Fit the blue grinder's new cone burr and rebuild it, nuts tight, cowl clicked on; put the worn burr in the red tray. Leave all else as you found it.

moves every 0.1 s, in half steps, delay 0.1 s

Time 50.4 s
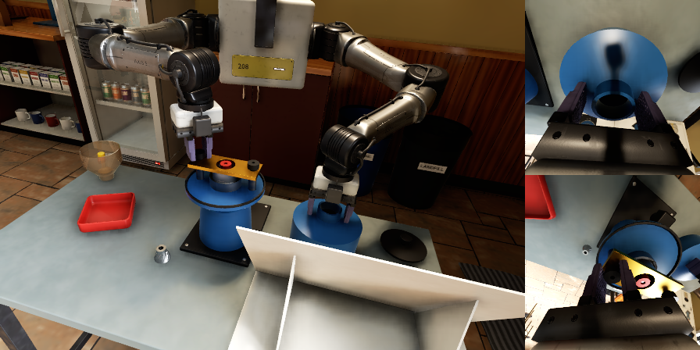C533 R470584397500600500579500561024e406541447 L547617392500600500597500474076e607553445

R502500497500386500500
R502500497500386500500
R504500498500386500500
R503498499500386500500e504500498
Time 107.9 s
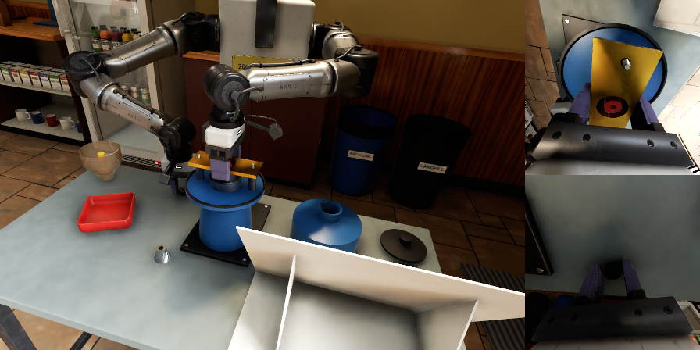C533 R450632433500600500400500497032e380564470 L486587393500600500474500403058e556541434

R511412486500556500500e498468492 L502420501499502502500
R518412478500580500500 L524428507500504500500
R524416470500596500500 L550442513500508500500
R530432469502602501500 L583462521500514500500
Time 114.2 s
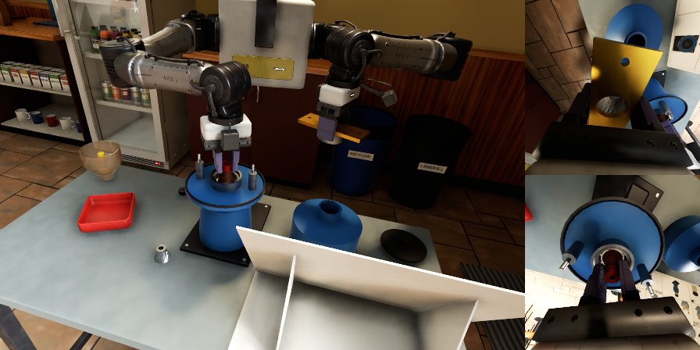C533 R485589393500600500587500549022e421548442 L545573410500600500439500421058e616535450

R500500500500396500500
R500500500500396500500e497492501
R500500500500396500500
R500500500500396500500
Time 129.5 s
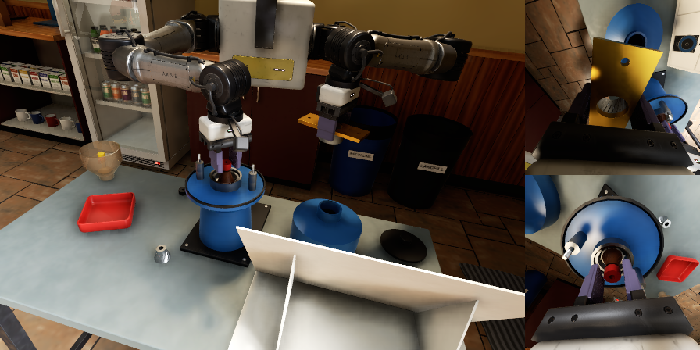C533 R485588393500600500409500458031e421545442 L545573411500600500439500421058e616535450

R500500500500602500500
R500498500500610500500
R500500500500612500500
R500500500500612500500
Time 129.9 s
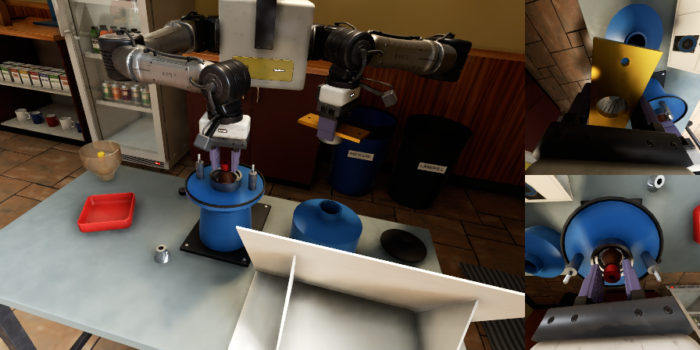C533 R485588393500600500405500531031e420545442 L545573411500600500439500421058e616535450

R500500500500612500500e500502500
R501500498500610500500
R501500498500612500500
R500502500500612500500e500502500
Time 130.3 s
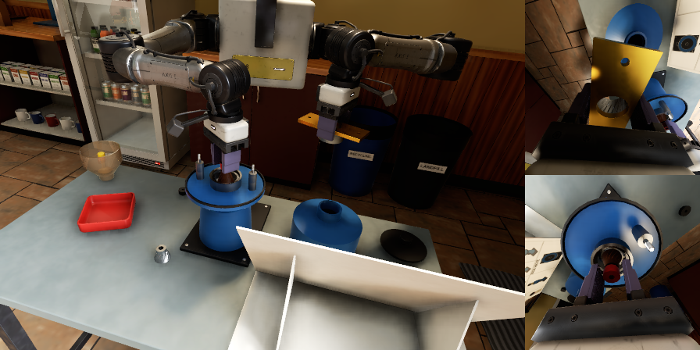C533 R485588393500600500459500591031e420546442 L545573410500600500439500421058e616535450

R500500500500612500500
R498498499500610500500
R500500500500610500500e500504500
R501498498500612500500
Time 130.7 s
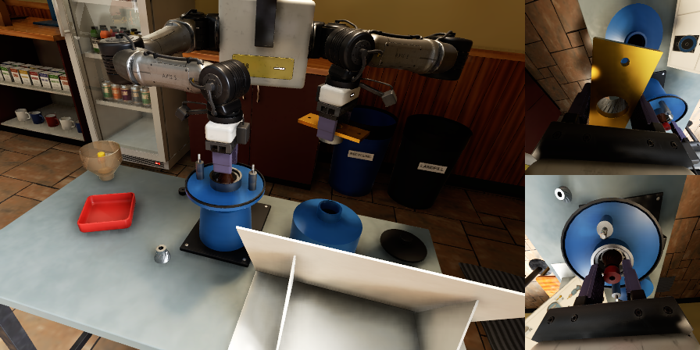C533 R485588393500600500539500592031e420547442 L545573410500600500439500421058e616535450

R501500498500612500500
R500500500500612500500e500502500
R500500500500612500500
R500498500500612500500
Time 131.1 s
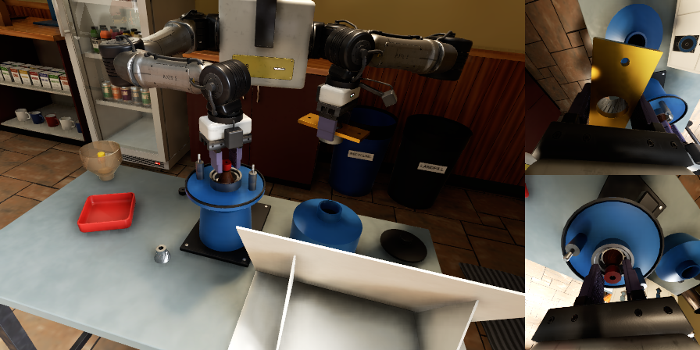C533 R485588393500600500595500532031e421547442 L545573411500600500439500421058e616535450

R500500500500612500500e500500500
R500500500500612500500
R501500498500610500500
R501500498500612500500
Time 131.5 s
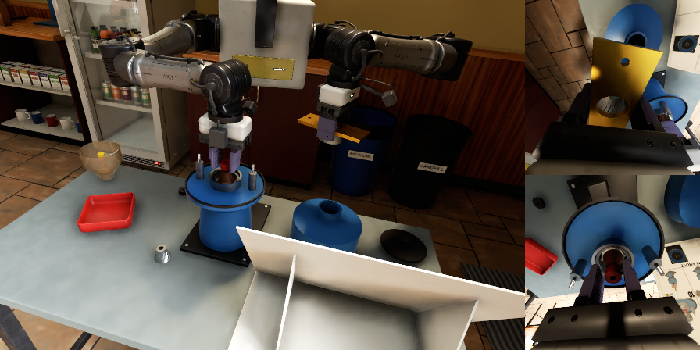C533 R485588393499600500587500452031e421548442 L545573411500600500439500421058e616535450

R500500500500612500500e500502500
R500500500500612500500
R500500500498608499482
R500500500500592500500
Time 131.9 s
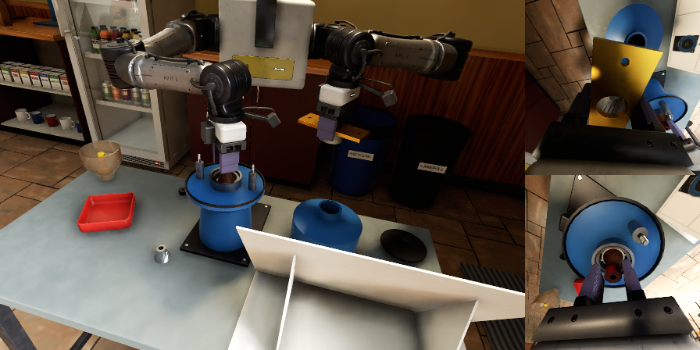C533 R485588393500600500523500403031e421550442 L545573410500600500439500421058e616535450

R500498500500572500500
R501500498500542500500
R501502498500510500500
R502500501500474500500
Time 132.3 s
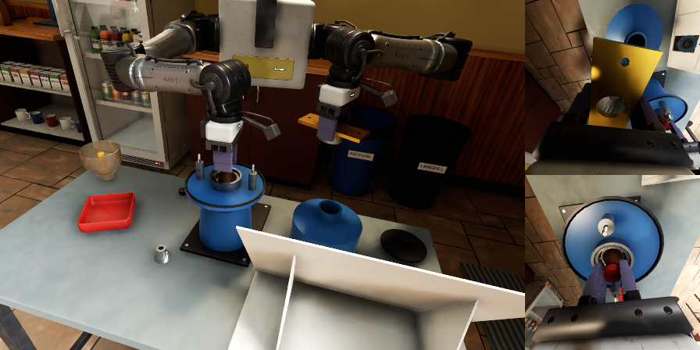C533 R485588393500600500480500402023e421551442 L545573410500600500439500421058e616535450

R500500500500442500500e498488499
R502500501500416500500
R502500501500398500500
R502500501500390500500
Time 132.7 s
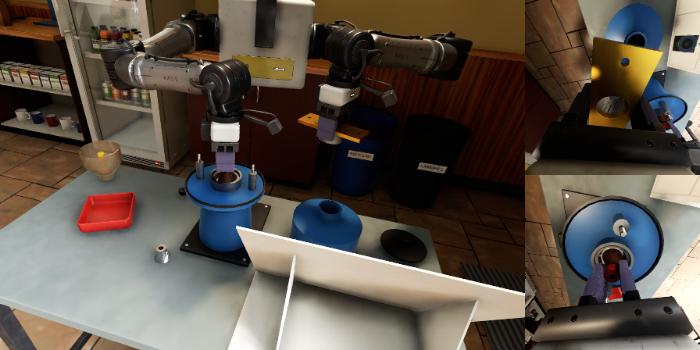C533 R485588393500600500527500404022e421549442 L545573410500600500439500421058e616535450

R502500501500388500500
R502500501500388500500e497492501
R501500503500388500500
R501500503500388500500
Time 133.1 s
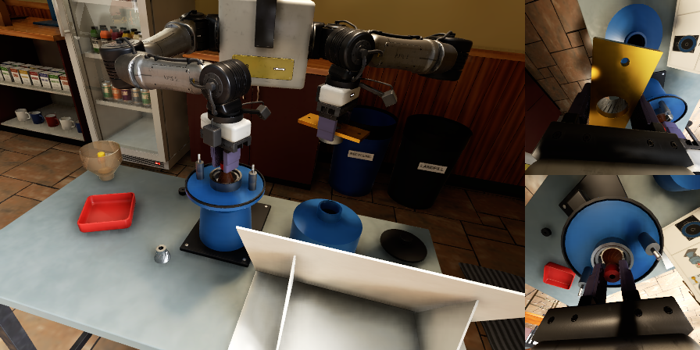C533 R485588392500600500589500455022e421548442 L545573410500600500439500421058e616535450

R501500503500388500500e498490499
R501500503500388500500
R499500502500388500500
R499500502500388500500
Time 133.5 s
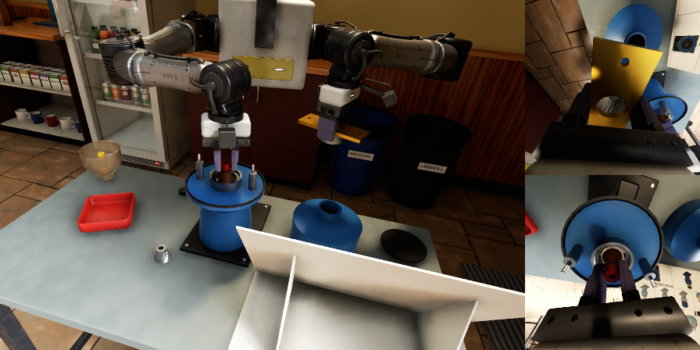C533 R486588392500600499593500536022e421547442 L545573410500600500439500421058e616535450

R499500502502388501500
R499500502502388501500e500492500
R499500502500388500500
R497500501500388500500
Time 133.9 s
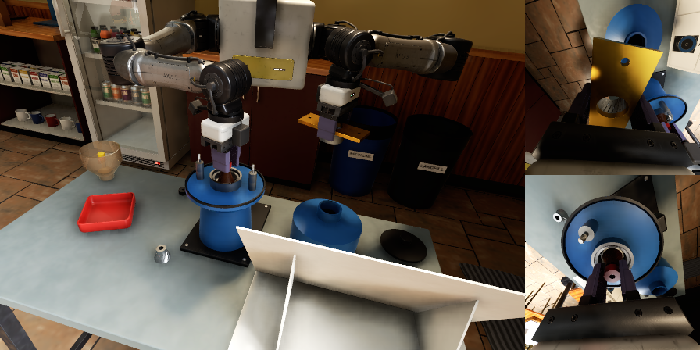C533 R486588393500600500536500593022e421546442 L545573410500600500439500421058e616535450

R497500501500388500500
R497500501500390500500e497494501
R497500501500390500500
R497500501500388500500
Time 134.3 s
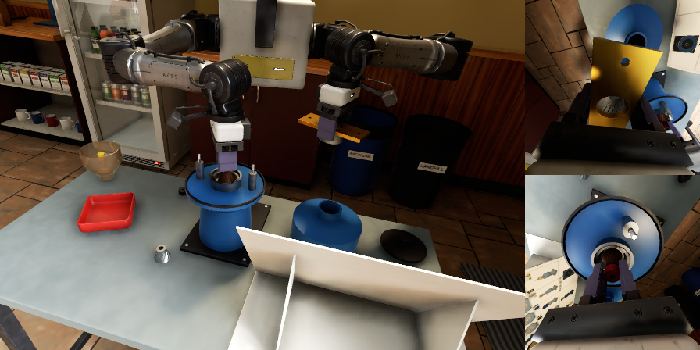C533 R486587393501600500455500590022e420545442 L545573410500600500439500421058e616534450

R498500499500388500500
R498500499500388500500e501490498
R498500499499388502500
R498500499499388502500
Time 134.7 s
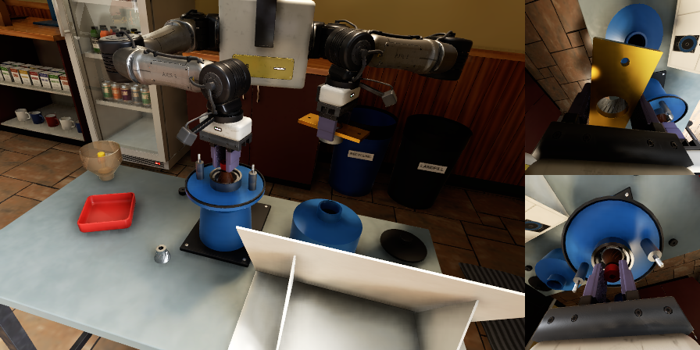C533 R486587393500600500404500527022e420544442 L545573411500600500439500421058e616535450

R498500499500392500510
R498500499500408500509
R498500499499428502500
R500500500500458500500
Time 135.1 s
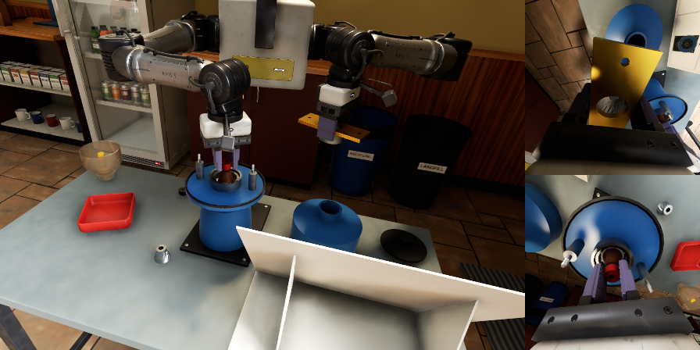C533 R485588393500600500410500455031e420545442 L545573410500600500439500421058e616535450

hold
hold
hold
hold
R501500498
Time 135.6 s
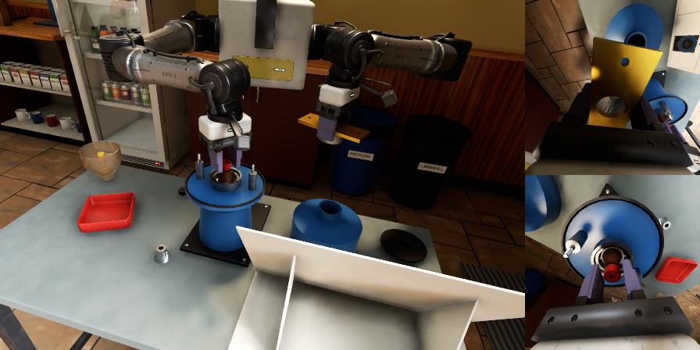C533 R485588393500600500416500445031e420545442 L545573411500600500439500421058e616535450

hold
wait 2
R500500500500528500500e500494500
R500500500500558500500
R501500498500584500500
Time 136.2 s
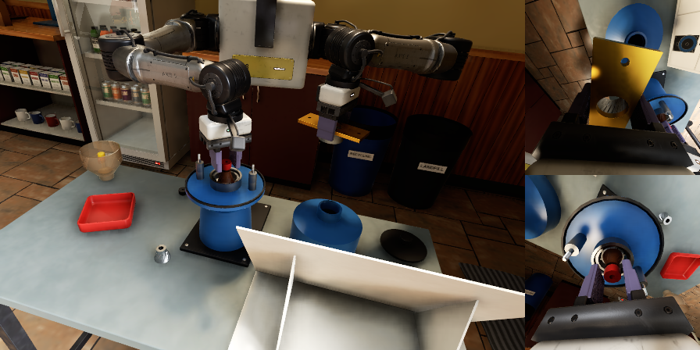C533 R485587393500600500407500464031e420544442 L545572410500600500439500421058e616534450

R500502500500602500500e501500498
R500498500500610500500
R498498499500612500500
R501498498500612500500
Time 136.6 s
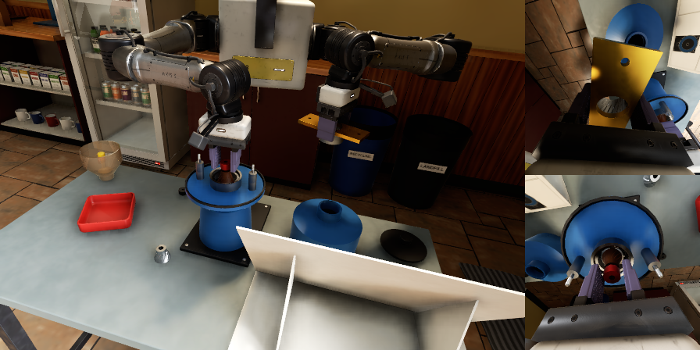C533 R485587393500600500409500541031e420545442 L545573411500600500439500421058e616535450

R500500500500612500500
R500500500500612500500e500500500
R500502500502610501500
R501500498500612500500
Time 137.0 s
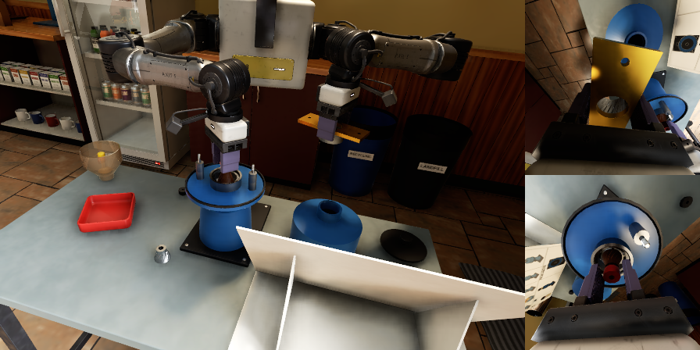C533 R485587393500600500468500595031e420546442 L545573411500600500439500421058e616534450

R500500500500612500500e501498498
R500500500500612500500
R500500500500610500500
R501498498500610500500
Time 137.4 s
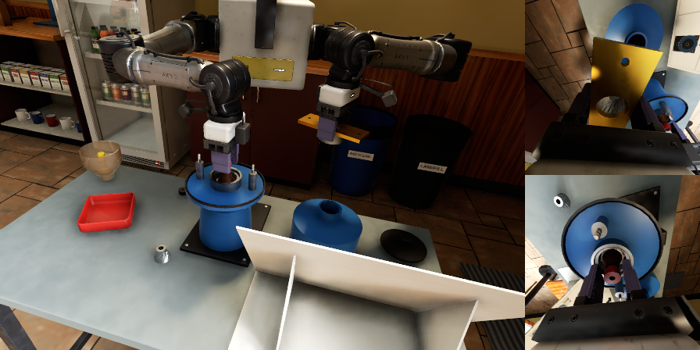C533 R485588393500600500549500587031e420546442 L545573411500600500439500421058e616535450

R501500498500612500500
R500500500500612500500e500500500
R500500500500612500500
R500498500500612500500 L500498500
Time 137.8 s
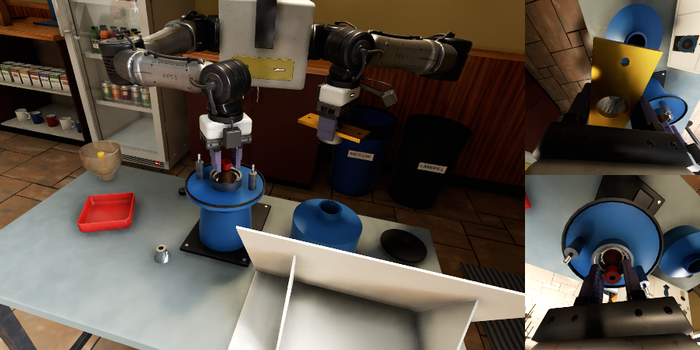C533 R485587393500600500597500522031e421547442 L545573411500600500439500421058e616535450

R500500500500612500500
R500500500500610500500e500500500
R501500498500612500500
R501500498500612500500
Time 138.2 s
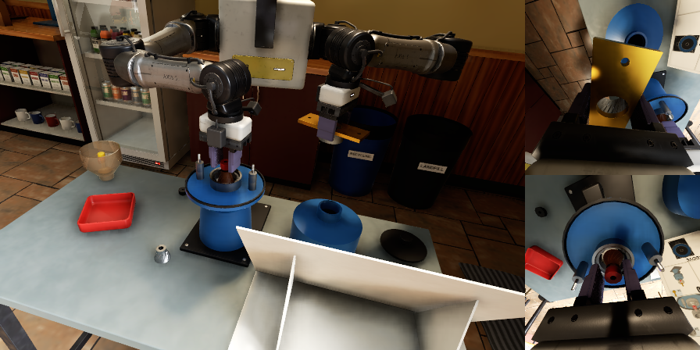C533 R485587393500600500582500443031e421548442 L545573411500600500439500421058e616535450

R500500500500610500500
R500500500498612499500
R500500500500608500482e500502500
R500500500500592500500
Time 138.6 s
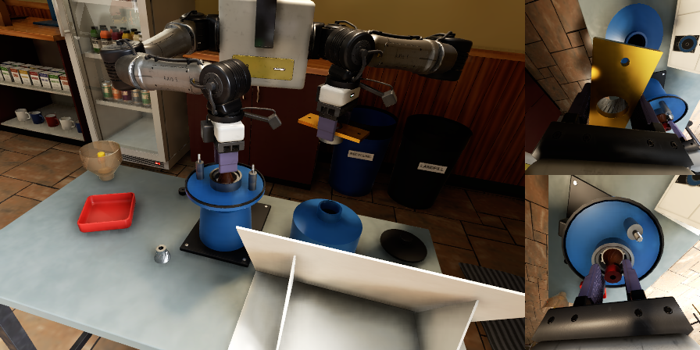C533 R485588393500600500514500401031e421550442 L545573411500600500439500421058e616535450

R501498498500572500500
R500500500500540500500
R500500500500510500500
R500500500500476500500
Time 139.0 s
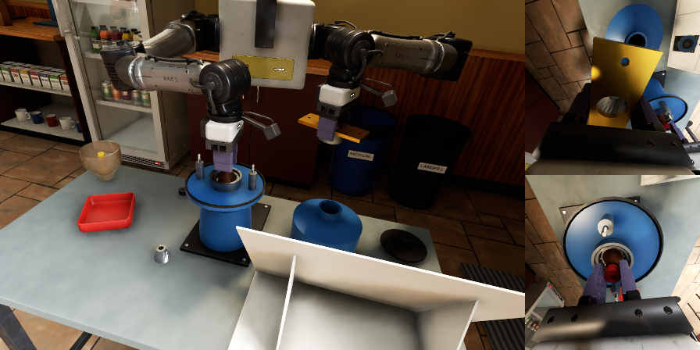C533 R485587393500600500481500402023e421550442 L545573410500600500439500421058e616535450

R500500500500446500500
R500500500500420500500e497492501
R500500500500402500500
R500500500500394500500
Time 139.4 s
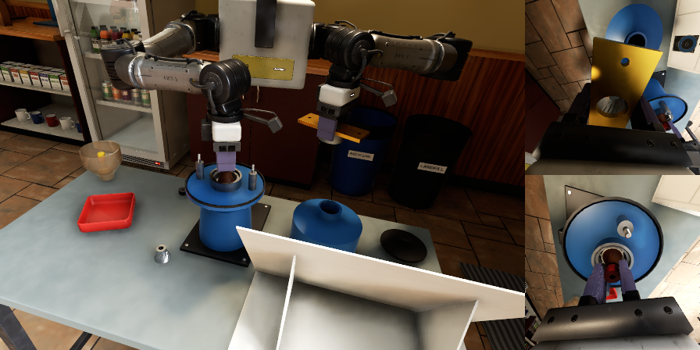C533 R485587393500600500535500406022e421549442 L545573410500600500439500421058e616535450

R500500500500392500500
R500500500500392500500e497492501
R500500500500394500500
R499500502500394500500
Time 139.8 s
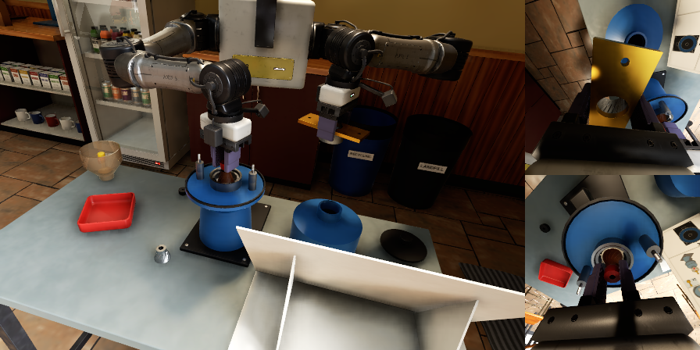C533 R485587393500600500591500460022e421548442 L545573411500600500439500421058e616535450

R499500502500392500500e498490499
R499500502500392500500
R499500502500392500500
R499500502500392500500
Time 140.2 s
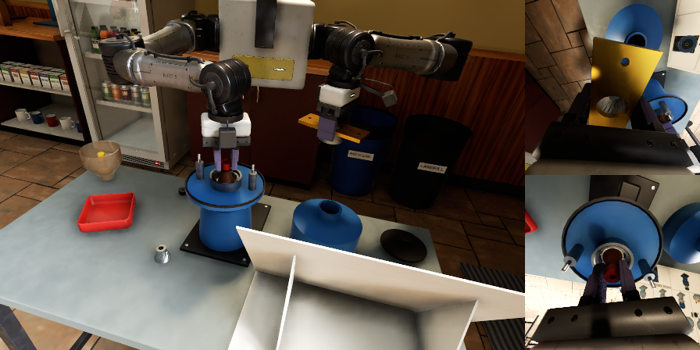C533 R485587393500600500593500538022e421547442 L545573410500600500439500421058e616535450

R499500502500394500500
R499500502500394500500e497494501
R499500502500392500500
R499500502500392500500
